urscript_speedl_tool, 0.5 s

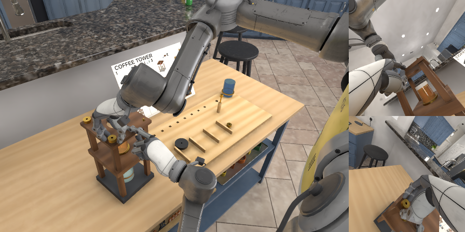R -165 514 501, 1 100 1, -92 0 40, 30, tips 15 28 134, 26 74 135, 7 75 135, -11 44 67. L -106 585 523, -75 49 45, 43 87 -24, 0, tips 27 -85 102, 31 -119 131, 5 -44 70, -11 -40 63. Base. Camera 836, 2 65 76, 100 -2 0

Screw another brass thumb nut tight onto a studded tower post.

speedl(in_tool([-0.002, 0.005, 0.002, -0.02, 0.00, -1.32]), a=5) # right
rq_move(214) # right
set_thumb([0.002, 0.014, 0.000]) # right
set_index([0.000, -0.015, -0.001]) # right
set_middle([0.000, -0.014, 0.000]) # right
set_ring([0.000, -0.001, 0.006]) # right
speedl(in_tool([0.001, 0.000, 0.001, 0.00, 0.00, 0.00]), a=5) # left
rq_move(255) # left
set_thumb([0.000, 0.000, 0.000]) # left
set_index([0.000, 0.000, 0.000]) # left
set_middle([0.000, 0.000, 0.000]) # left
set_ring([0.000, 0.000, 0.000]) # left
set_base([0.000, 0.000, 0.000])
